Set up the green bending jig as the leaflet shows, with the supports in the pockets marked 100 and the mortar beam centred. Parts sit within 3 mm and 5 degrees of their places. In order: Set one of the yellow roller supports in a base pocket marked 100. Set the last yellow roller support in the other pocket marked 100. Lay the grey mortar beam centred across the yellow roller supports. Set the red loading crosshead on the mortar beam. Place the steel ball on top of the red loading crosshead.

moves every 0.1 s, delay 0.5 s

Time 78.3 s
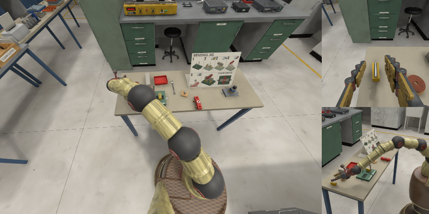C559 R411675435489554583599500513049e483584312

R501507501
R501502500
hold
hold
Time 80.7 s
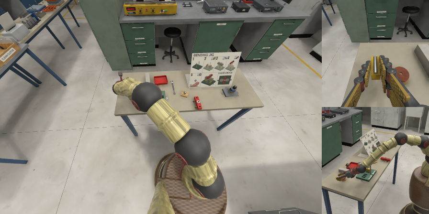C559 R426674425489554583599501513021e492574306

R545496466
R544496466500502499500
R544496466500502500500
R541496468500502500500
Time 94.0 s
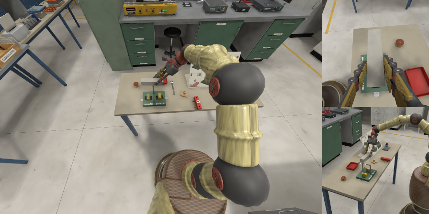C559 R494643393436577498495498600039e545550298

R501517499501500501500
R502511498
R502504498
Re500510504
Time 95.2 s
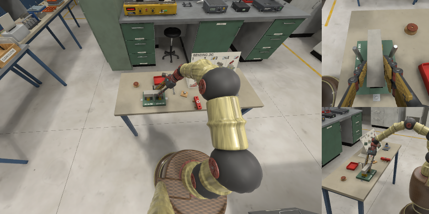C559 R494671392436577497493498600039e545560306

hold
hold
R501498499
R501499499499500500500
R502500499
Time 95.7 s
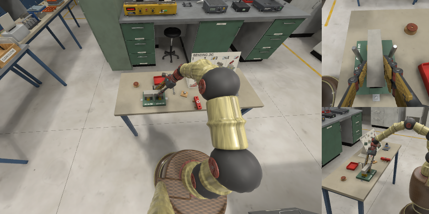C559 R494671392436577497493498600039e545560306

R502500499
R502501498
R501500498
R501500499
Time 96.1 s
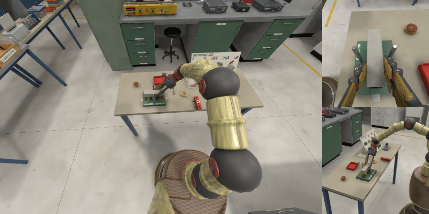C559 R494671392436577497493498600039e545561307

R501500499
R501500499
hold
hold
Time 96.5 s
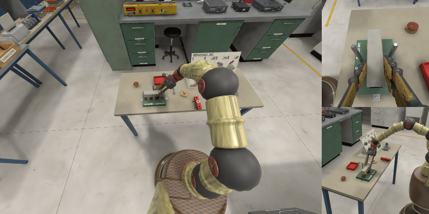C559 R494673392436577496493499600039e545561307

R501497499
hold
hold
hold
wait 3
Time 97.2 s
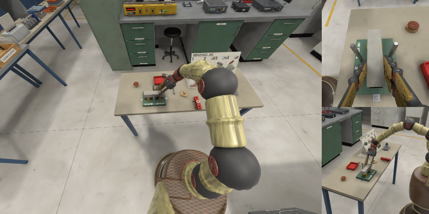C559 R494673392436577496493499600039e545562308

hold
R501498499500500500510
R501498499500500500509
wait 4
R501498499
R503492499
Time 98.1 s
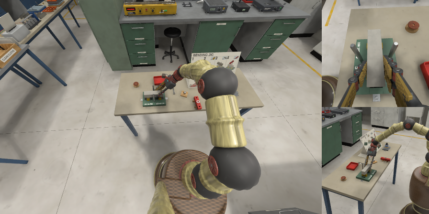C559 R494673393437577496493499600039e545562308

R505484499
R509470499
R512461499
R517456499500502501500
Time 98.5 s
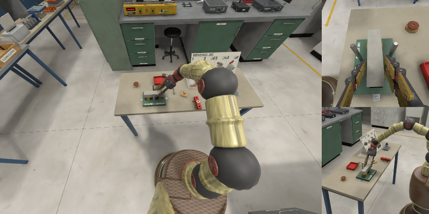C559 R494673393436577496493499600048e545562308

R523460497500505501512
R530469495500511501500
R535480491500515502500
R537493489499518503500
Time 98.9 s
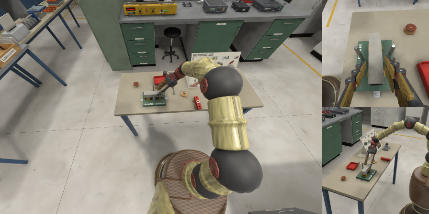C559 R497663393436577497493499600048e546557304

R536501490500519503500
R534506490500519502500
R533507490500519502500
R534508490500519502500
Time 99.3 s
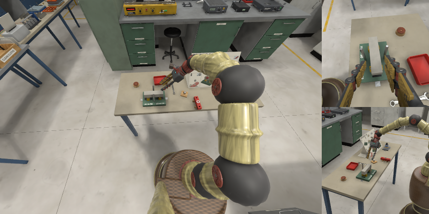C559 R508651391435576506507499600048e551550294

R534508489501519502500
R534508489501519502500
R534507489501520502500
R535508490501520501500
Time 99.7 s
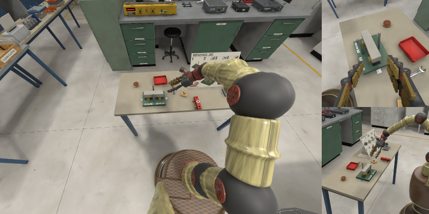C559 R522653387436573524534499594060e555546283

R534508490502519501500
R534508490502519501500
R534508489502519502500
R534508489502519501500
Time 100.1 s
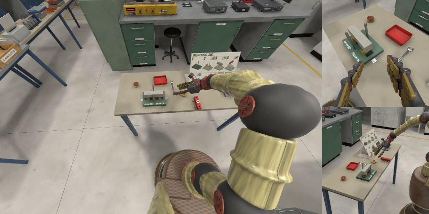C559 R536657384442570542559500581060e557545274

R534508489502519501500
R534508489502520501500
R534508490502520501500
R534508489502519500500
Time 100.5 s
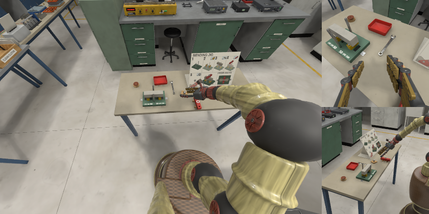C559 R550661380454567558579500562060e557545265

R533507490502518500500
R528507491502516500500
R523506493502514500500
R515507496501510500500
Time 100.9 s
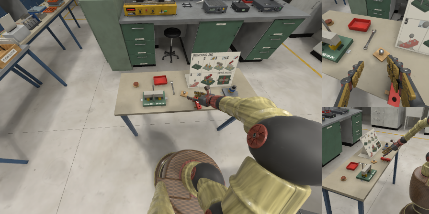C559 R565665376471564571593500538060e555548258

R509508499
R504510502500502500500
R501510503
R499506501
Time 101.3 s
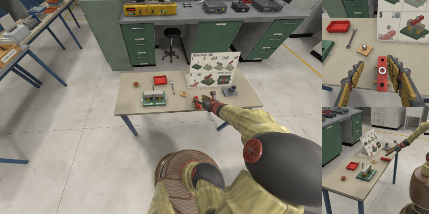C558 R576668373487562577599500516060e553552252

R500500499
hold
hold
R501504501
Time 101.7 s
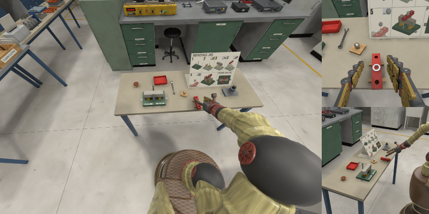C559 R579673373491562578599501511060e554556253

R501509503
R501517505
R501520506501500499483e506515514
R500522506e507512518
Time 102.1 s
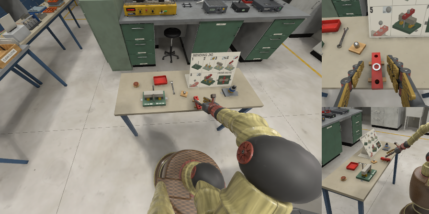C558 R579673373491562578599500511060e554556254

R499518505e507507519
R500512503e506504516
R501508501e505503512
R500504500e503502507
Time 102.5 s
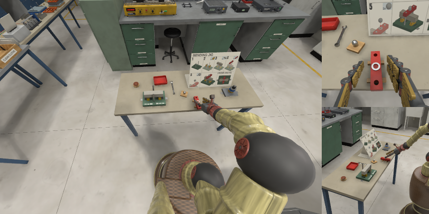C558 R579679375491562578599500511060e556560258

Re501501503
R500499499
R501498498500500500477
hold
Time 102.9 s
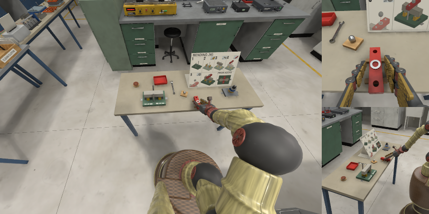C559 R579686377491561579599499511043e558562264

R500499499
hold
hold
hold
hold
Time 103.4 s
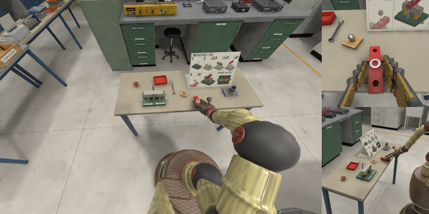C559 R579686377492561579599499511043e558562264

hold
hold
hold
R499490500
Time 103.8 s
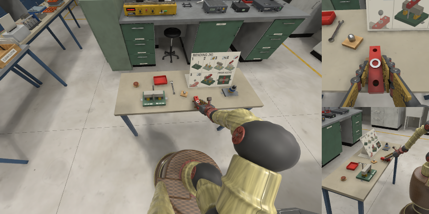C559 R579686377492561579599500511031e558562264

R497481501
R489468506
R478460510
R463464516501500500500
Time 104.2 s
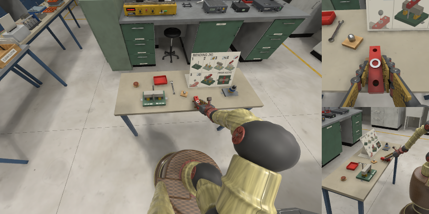C559 R579686377492561579599500511031e558562264

R454471521
R449479523501500501500
R448479522501500501500
R447479518
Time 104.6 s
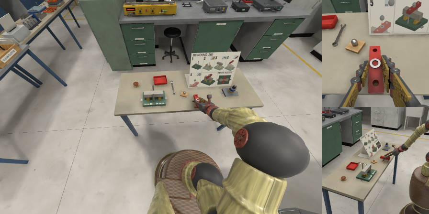C559 R574677379492562578599499511031e555557260

R447478514
R450479510501500501500
R452481507
R452482504
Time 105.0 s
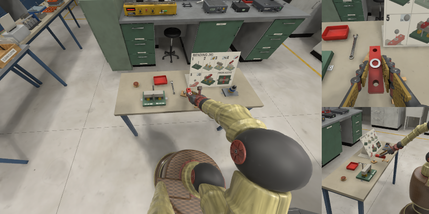C559 R554668388493562578600500509031e550557256

R448481501501500500500e496510499
R445480498
R444480496502500501500
R445482493
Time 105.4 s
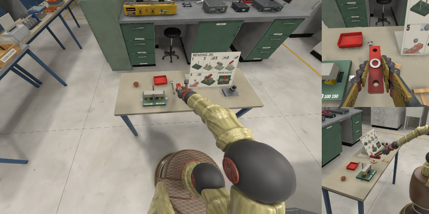C559 R533661394493562578600500509031e548564251

R446480493501500501500
R451482493
R459485495
R472493496
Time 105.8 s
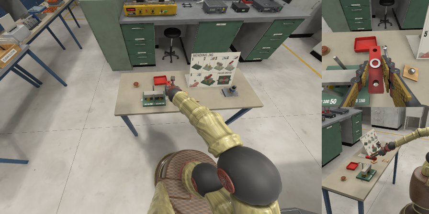C559 R511656394494562578600499508031e547568251

R485499497
R495505497
R500508498
R501506499
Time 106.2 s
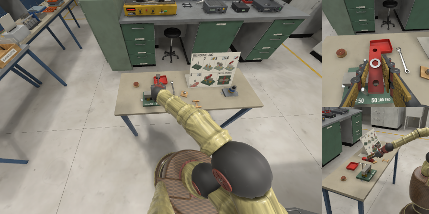C559 R490650391495562578600500507031e544567254

hold
hold
hold
hold
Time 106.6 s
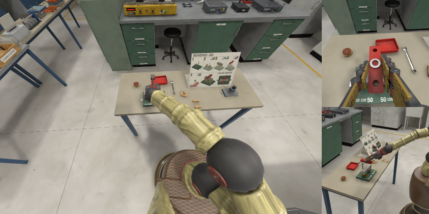C559 R486652391494561579600500508031e542569255

R501498498
R500500498501501499500
R500501497
R499501497
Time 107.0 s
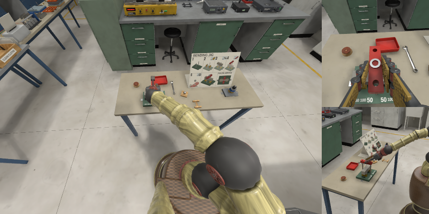C559 R486653391494562579600500508031e542569256

R500501497
R501502498
R501502498
R501502498
R501502498501500500500
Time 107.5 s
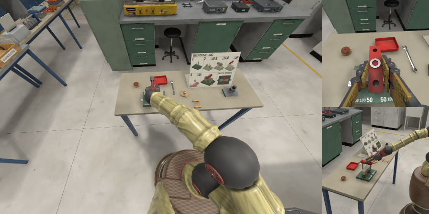C559 R486655391495561579600499506031e541569256

R501502499
R501502499
R501501499
R501501498
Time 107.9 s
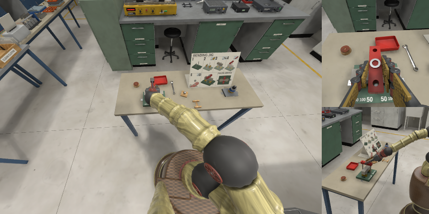C559 R485657390495561579600499507031e541569257

R501502498
R501502498
R501502499
R501502499
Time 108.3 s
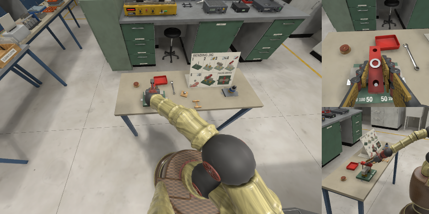C559 R485659391495561579600499507031e540570258

R501502498
R501502498
R501502498
hold
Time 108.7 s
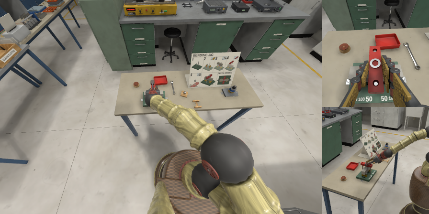C559 R485661390495561579600499507031e540570259

R501499498
hold
hold
R501497498
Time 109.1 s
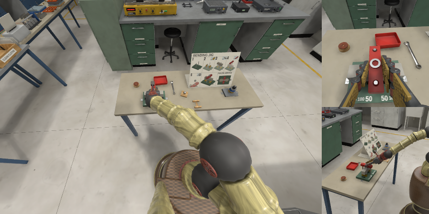C559 R485664390495561579600499507031e539570260

hold
hold
hold
R501498499500500500514
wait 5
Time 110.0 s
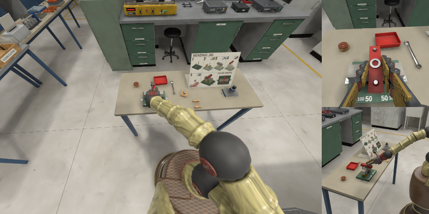C559 R485664390495561579600499507031e539570260

hold
hold
R501498499
R501492497
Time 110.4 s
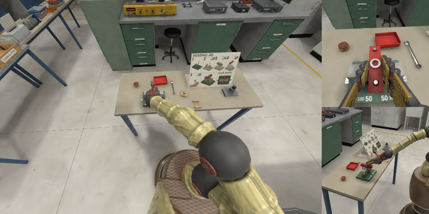C559 R485664391495561579600499507037e539570260

R502484494
R502471491501501500500
R503462489500501500500
R509462490498503500500
R517471494495505500504
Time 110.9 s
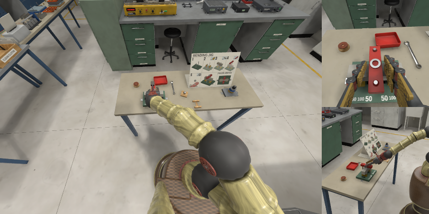C559 R485663390495561579600499507045e539569260

R529487500492508500500
R538500506489511500500
R544511509487514501500
R546514511487515501500
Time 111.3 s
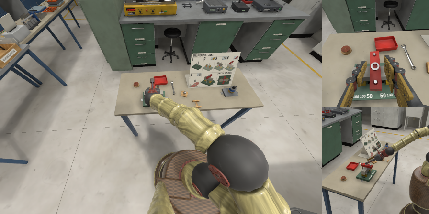C558 R487650387496561579600499505045e542561255

R547516511487515502500
R546515511487514503500
R546515511487514503500
R546515511488514503500
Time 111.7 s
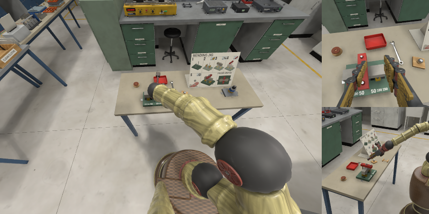C558 R501649389507572569600500491048e541552259

R545516511488514504500
R545516510488514505500
R544515510489514506500
R542514510490514506500
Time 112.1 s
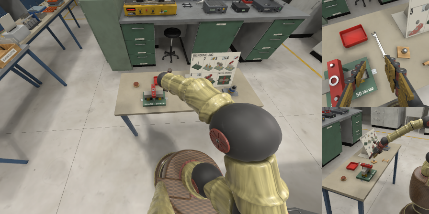C559 R519657394516584552596500471049e540549271

R537512508492512505500
R530510507493509504500
R521510505495506503500
R513510504498504501500
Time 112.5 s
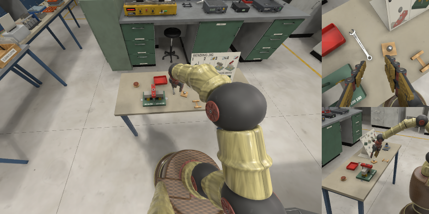C559 R538664398517593533588500452049e542550285

R508511502500502500500
R504510501
R502506500500500500500
hold
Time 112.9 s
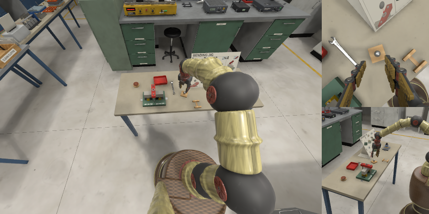C559 R550669402515597520581500441049e546554295

hold
hold
R501503500
R502508502
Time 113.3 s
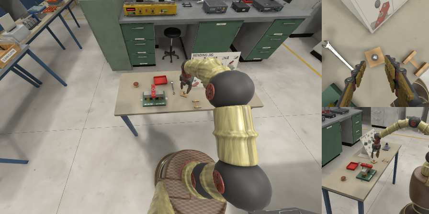C559 R552674403515597519580500439049e547556298

R503515504
R504519505501499501487
R504521504
R504517503500500500500
R503511502
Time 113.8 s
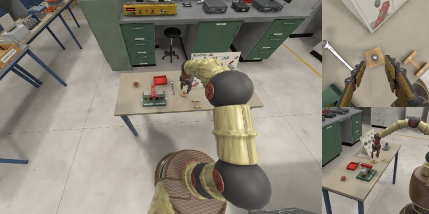C559 R552675403515597519580500439049e547557299

R502507501
R502503500501500500500
R501500499
hold
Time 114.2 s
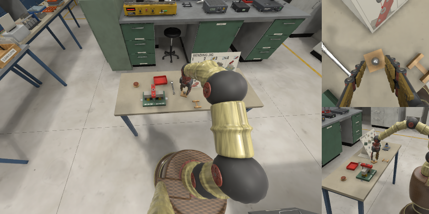C559 R553683405514597520580501440048e547561303

R500498499500500500476
hold
hold
R501498499
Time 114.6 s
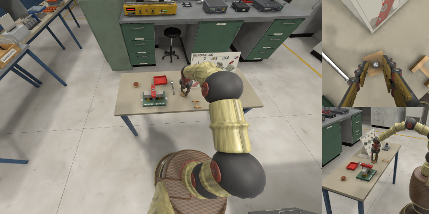C559 R554687406515597519580500440036e547562305

hold
hold
hold
hold
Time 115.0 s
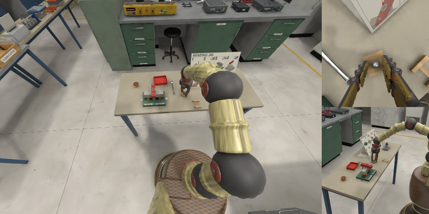C559 R554687406515597519580500440036e547562305

hold
hold
hold
hold
